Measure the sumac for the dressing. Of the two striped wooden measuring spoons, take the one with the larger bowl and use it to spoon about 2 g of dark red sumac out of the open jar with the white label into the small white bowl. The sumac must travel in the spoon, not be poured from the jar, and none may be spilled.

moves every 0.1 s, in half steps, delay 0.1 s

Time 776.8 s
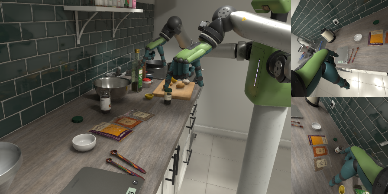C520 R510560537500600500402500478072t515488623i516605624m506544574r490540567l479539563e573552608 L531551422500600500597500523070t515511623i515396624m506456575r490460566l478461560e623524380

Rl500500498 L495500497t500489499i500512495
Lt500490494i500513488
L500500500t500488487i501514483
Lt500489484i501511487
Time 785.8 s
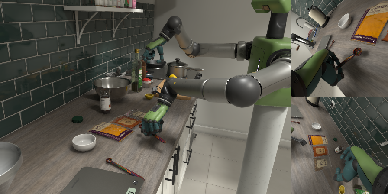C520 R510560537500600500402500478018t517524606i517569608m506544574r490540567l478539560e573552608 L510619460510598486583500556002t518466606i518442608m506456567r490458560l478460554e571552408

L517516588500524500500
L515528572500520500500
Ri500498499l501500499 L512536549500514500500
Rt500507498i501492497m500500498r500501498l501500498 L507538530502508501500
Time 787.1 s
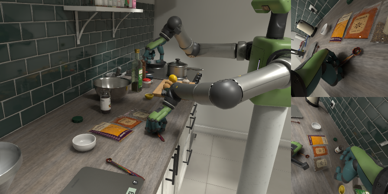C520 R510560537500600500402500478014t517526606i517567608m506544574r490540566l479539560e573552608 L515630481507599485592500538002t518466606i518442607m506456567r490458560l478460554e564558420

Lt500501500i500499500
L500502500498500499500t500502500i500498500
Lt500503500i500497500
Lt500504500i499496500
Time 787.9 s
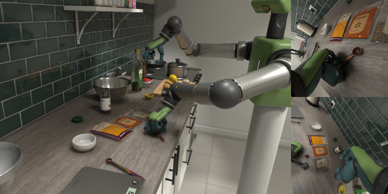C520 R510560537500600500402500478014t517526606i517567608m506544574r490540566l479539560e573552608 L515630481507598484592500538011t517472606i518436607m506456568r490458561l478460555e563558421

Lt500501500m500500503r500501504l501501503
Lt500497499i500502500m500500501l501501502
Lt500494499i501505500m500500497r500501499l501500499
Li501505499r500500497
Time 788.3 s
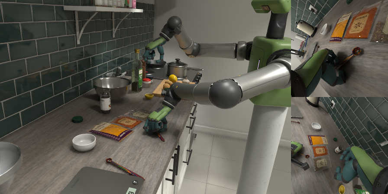C520 R510560537500600500402500478014t517526606i517567608m506544574r490540566l479539560e573552608 L515630481507598484592500538018t517476607i517430607m506456574r490459565l478461559e563558421

hold
L500498500i500502500m500500497r500500497l500500498
L500490500t500502501i499498502m500500504r500501503l500501503
L499476497501500503500t500503501r500501504e501482494
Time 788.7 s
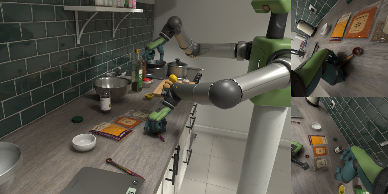C520 R510560537500600500402500478014t517526606i517567608m506544574r490540566l479539560e573552608 L515630481507598484592500538010t517471606i518435606m506456570r490459562l479460556e563558421

L500464493
L503450480499502506500i500499500
L505436461497504512500
L508424441496504519500
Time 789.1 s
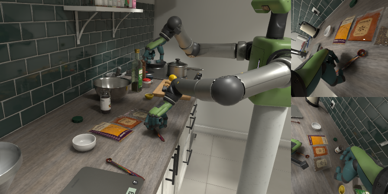C520 R510561537500600500402500478014t517526606i517567608m506544574r490540566l479539560e573552608 L515624480505599484592501538014t517473607i517433608m506456574r490460566l478461559e565554418

L509416428495504523500e554462427
R499504497 L508414421496506526500e567462421
R500508493 L510412415495506527500e579470419
R499520483500498500500 L509414416495506527500e585478425
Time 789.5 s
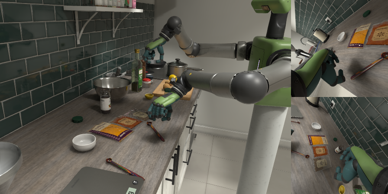C520 R510561537500600500402500478014t517526606i517567608m506544574r490540566l479539560e573552608 L516605464487597481592519534014t517474607i517432608m506456574r490460566l478461559e576547403

R496536472500496500500 L508414418495506527500e592484429
R494554459500494500500 L509416419496506526500e597490437
R493568446500492500500 L509422424497506524500
R491578438500490500500 L506436436496504521500
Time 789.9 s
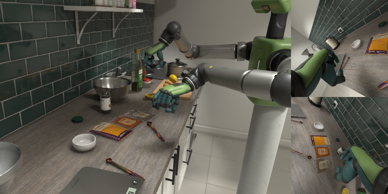C520 R510568531500600500403500475014t517526606i517567608m506544574r490540566l479539560e572556605 L517586446467592479588538529014t517474607i517432608m506456574r490460566l478461559e595543387

R491582434500490500500 L504456455498502515500
R492582437499492502500 L501474475499502509500
R492582439499492502500 L501490491
R493582442500492500500
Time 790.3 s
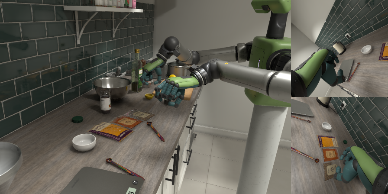C520 R508585518500600500405500469014t517526606i517567608m506544574r490540566l479539560e571564596 L517575435456587479583549526014t517474607i517432608m506456574r490460566l478461559e609544381

R493574449500492500500
R494566459499494502500e502524473
R495558469499496502500
R497542477
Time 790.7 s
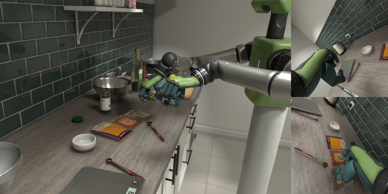C520 R506602506500600500407500463014t517526606i517567608m506544574r490540566l479539560e571571588 L517574435455587479583549526014t517474607i517432608m506456574r490460566l478461559e609544381

R499530483500498500500
R498516492
hold
hold
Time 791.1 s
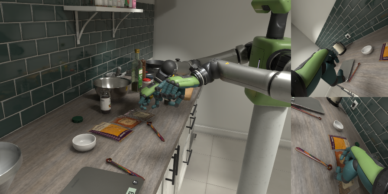C520 R506609503500600500408500462014t517526606i517567608m506544574r490540566l479539560e572574585 L517575435455587479583549526014t517474607i517432608m506456574r490460566l478461559e609544381

R500500500
hold
Lt500501501i500499502
Lt501506509i500491511m499499510
Lt501518516i500477517m498487533
Lt498530516i504468514m499457548
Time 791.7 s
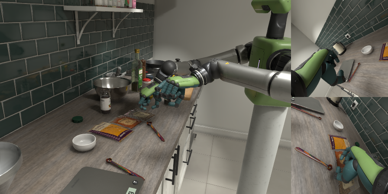C520 R506609503500600500408500462014t517526606i517567608m506544574r490540566l479539560e572574585 L517575435455587479583549526017t517475609i517430612m506457576r490460566l478461559e609544381

Lt497529508i506473505m501443539
Lt498521501m502449518
Li504495499m502477504
Lt500505499i502497499m501490499
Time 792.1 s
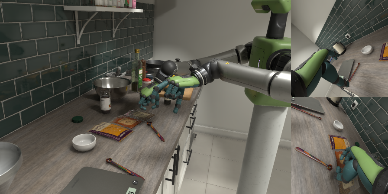C520 R506609503500600500408500462014t517526606i517567608m506544574r490540566l479539560e572574585 L517575435455587479583549526091t515507624i522397625m506404626r490460566l478461559e609544381

hold
Lm500497499
hold
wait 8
R505506491
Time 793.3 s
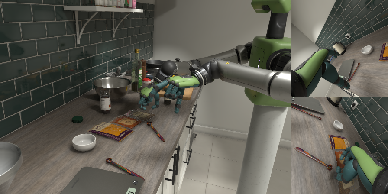C520 R506609503500600500408500462014t517526606i517567608m506544574r490540566l479539560e572574585 L517575435455587479583549526096t516512623i524394624m507394625r490460566l478461559e609544381

R509514482
R514526469
R517534457500498500500
R522540448e502510466
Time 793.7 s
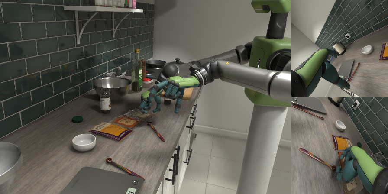C520 R508613498500600500408500462014t517526606i517567608m506544574r490540566l479539560e572576582 L517575435455587479583549526096t516512623i524394624m507394625r490460566l478461559e609544381

R523542446e497494470
R523542451e492480474
R519538458e491474476
R512534472e494480482
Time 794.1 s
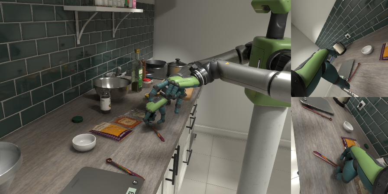C520 R513622487500600501408500461014t517526606i517567608m506544574r490540566l479539560e571575575 L517575435455587479583549526096t516512623i524394624m507394625r490460566l478461559e609544381

R508532484e498494487
R504526493
R502522497
R500518500
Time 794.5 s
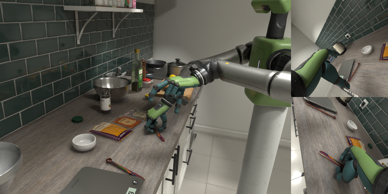C520 R514628484500600500408500461014t517526606i517567608m506544574r490540566l479539560e571573572 L517575435455587479583549526096t516512623i524394624m507394625r490460566l478461559e609544381

R499512502
hold
hold
hold
Ri500501501
hold
hold
hold
Ri499502501
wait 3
R500502500t501502500i500500501
Rt500505500i500496501
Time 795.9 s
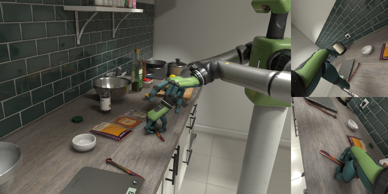C520 R514630484500600500408500461014t517526606i517567607m506544574r490540566l479539560e571575572 L517575435455587479583549526096t516512623i524394624m507394625r490460566l478461559e609544381

hold
Rt500504500i500495500
Ri500495500
Ri500495500
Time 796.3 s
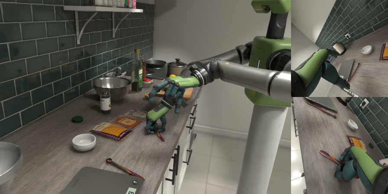C520 R514630484500600500408500461007t517531606i518563608m506544574r490540566l479539560e571575571 L517575435455587479583549526096t516512623i524394624m507394625r490460566l478461559e609544381

Rt500501500i500495500
Rt500502500i500495500
Rt500503500i500495500
Rt500504500i500498500
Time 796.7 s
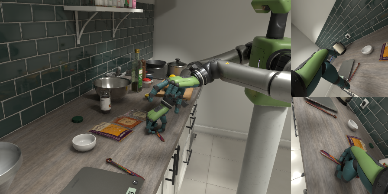C520 R514630484500600500408500461004t517533606i518559607m506544574r490540566l479539560e571575571 L517575435455587479583549526096t516512623i524394624m507394625r490460566l478461559e609544381

Rt500501499i500499499m500500499r500500499l500500499
Rt501502498i501497498m500500497r500500497l501500497
hold
Rt501503499i501496499m500500497r500500497
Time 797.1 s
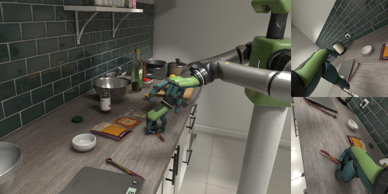C520 R514630484500600500408500461002t518534606i519558607m506544573r490540564l479539558e571575571 L517575435455587479583549526096t516512623i524394624m507394625r490460566l478461559e609544381

Rt500503499m500500497r500500497l501500497
Rm500500497
Rm500500497r500500497
R502502501500498500500m500500497r500501497l500501498
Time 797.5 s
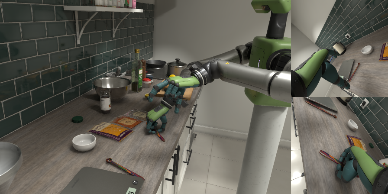C520 R514630484500600500408500461002t518534606i519557607m506544569r490540561l479539555e571575571 L517575435455587479583549526096t516512623i524394624m507394625r490460566l478461559e609544381

hold
Rm500500497
R500502500m500501498r500501499l500501499
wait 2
Ri500496499r499501499
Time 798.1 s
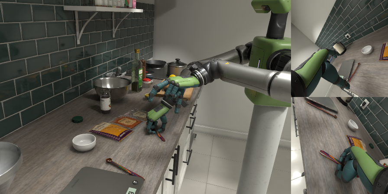C520 R514630484500600500408500460002t518534606i519557607m506545565r490541558l479541553e571575572 L517575435455587479583549526096t516512623i524394624m507394625r490460566l478461559e609544381

hold
L501498503499500502500t499492501i500507501m500504500
R500500500 L503496514498500503500t499486501i500512501m500510500
R499494502 L505494531498502508500t500485501i500514501m500512500
R501484503 L508490552499504513500t500487500i500512500m500512500
R501472505 L513486571499504518500t500488500i500512500m500512500
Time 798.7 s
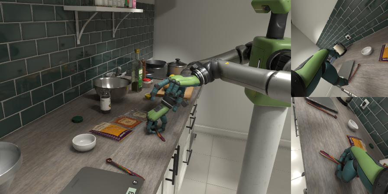C520 R514630484500600500408500460002t518534606i518557608m506545565r490542558l478541553e571575572 L518574438453585478582552525080t515499624i524406625m507403625r490460566l478461559e606544382

R500456512 L517482588496504521500t500485500i500511500m500512500e426490537
R498442522500502500500 L519482600495506523500t500485500i500512500m500512500e411490551
R501430533501502498500 L519480603496506526500t500488500i500512500m500512500e402494565
R503422546501502498500 L519482603496506526500t500491500i500512500m500512500e401498578
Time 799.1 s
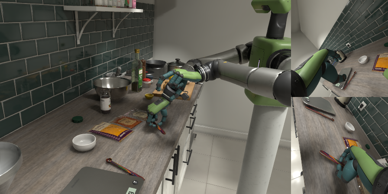C520 R514621486500600500408500461002t518534606i518557608m506545565r490542558l478541553e570571575 L521570456439576478574564521050t515483624i524420626m506417625r490460566l478461559e592542390

R505424561499502497500 L518480602496506526500t500499500i500506500m500511500e404500589
R504432566499502497500 L516482594495506523500t500498500i500504500m500505500e417510587
R502452550 L512488566496504514500t500501500m499500500e447542561
R501472529501500498500 L506492541499504509500t500495499i500504499m500500499r500499499l500500499e475582534
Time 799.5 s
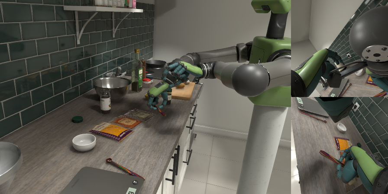C520 R515605499501600500407501462002t518534606i518557608m506545565r490542558l478541553e569563587 L524565479425563479561578516032t515477624i524430626m506430625r490460566l478461559e572543408

R502482520 L505494531500504507500t500498500i500501500m500502500r500499500l501500500e493626526
R502482524501502498500 L504494524498500508500t500497500i500502500e504628528
R502480524501502498500 L503496518498498508500t500501500i500499500m500499500e502582527
R501480522 L504496521499500509500i500499500m500501500r500500501e495540527
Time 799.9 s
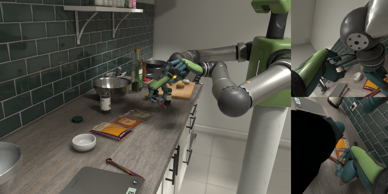C520 R515600505502600501407502463002t518534606i518557608m506545565r490542558l478541553e569561593 L526563486422559480557581514027t515474624i524433625m506431625r490459565l479461559e569565415

R500482523501500498500 L503494525500502507500t500501500e492532528
R502468539501502498500 L506492544498504511500e489546549
R504446566501504498500 L512486573496504519500e482562580
R505430585501504498500 L516482596496506526500e482570603
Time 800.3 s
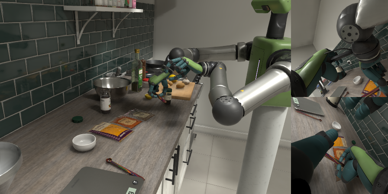C520 R516594511503600501407503464002t518534606i518557608m506545565r490542558l478541553e570558598 L526562492418553480552585513028t515475624i524432625m506432625r490460566l479461559e567574422

R505426592502502497500 L518480605495506527500e492572610
R506426590502502497500 L519480603495506527500e504570610
R506426590500504496500 L518480602496506526500e515566603
R506424590500504496500 L517480604498506527500e521558600
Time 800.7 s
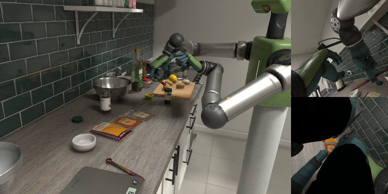C520 R517579529504600502406505466002t518534606i518557608m506545565r490542558l478541553e575551612 L530557514409537482536593508028t515475624i524432625m506432625r490460566l479461559e565589445

R505428587502502497500 L516482601498506527500e512528589
R505428585502502497500t500503499i501496497 L516484594496506526500e498500573
R504432582502504497500 L515484584495506523500e493488561
R505444569 L512488566497504517500e494488548
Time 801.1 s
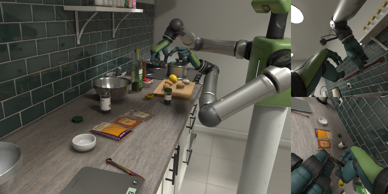C520 R519563549507600502405507468002t518534606i518557608m506545565r490542558l478541553e581543623 L533552536403518485518598505028t515475624i524432625m506432625r490460566l479461559e567596465

R504462547501502498500 L506492544498504511500e497490531
R501478526 L503496525499504506500e497494517
R499490509 L501498510
hold
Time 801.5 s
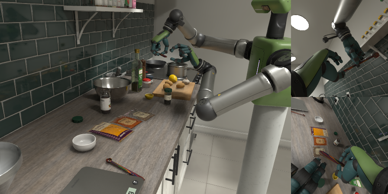C520 R520554560508600503405509470002t517534606i519557607m506545565r490542558l478541553e585539628 L535550547401509487509600502028t515475624i524432625m506432625r490460566l479461559e567594473

hold
hold
hold
L493502496
L485502493498500499500
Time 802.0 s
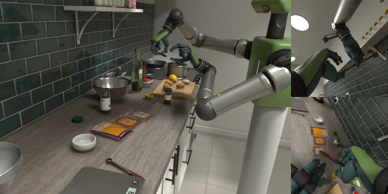C520 R520553560508600503405509470002t517534606i519557607m506545565r490542558l478541553e585539628 L535550547401509488508600502028t515475624i524432625m506432625r490460566l479461559e567594473

L476504490497498498500
L470504489496500500500
L468504490496500500500
L472502492
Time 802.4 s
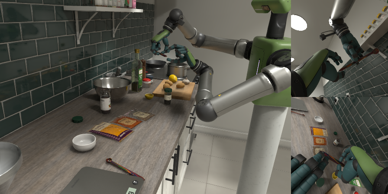C520 R520554560508600503405509470002t517534606i519557607m506545565r490542558l478541553e585539628 L530551545401509487509600500028t515475624i524432625m506432625r490460566l479461559e566594470

L479502496
L485502498
hold
hold
